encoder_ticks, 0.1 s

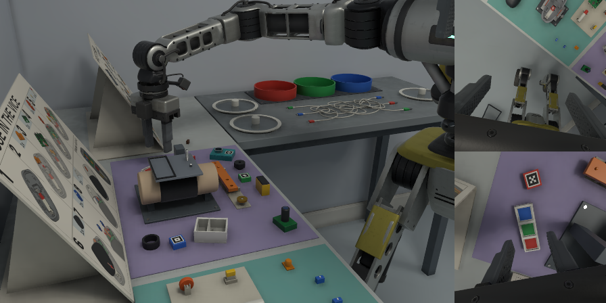R joints 77 80 -87 82 -91 80 -11, 403 -523 69, -1 0 -100, -22 97 0, 48. L joints 142 32 -109 94 -47 98 -122, 382 130 391, 0 0 -100, 0 -100 0, 110. Torso joints 341. Base. Camera 888 267 454, -61 -68 -41, -74 67 -1
2929,2957,1054,2976,1018,2962,1919,48,3660,2408,807,3114,1517,3165,657,110,341,0,0,2048

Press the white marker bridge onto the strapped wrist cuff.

2901,2950,1044,2961,1018,2920,1934,48,3660,2408,807,3114,1517,3165,657,110,341,0,0,2048
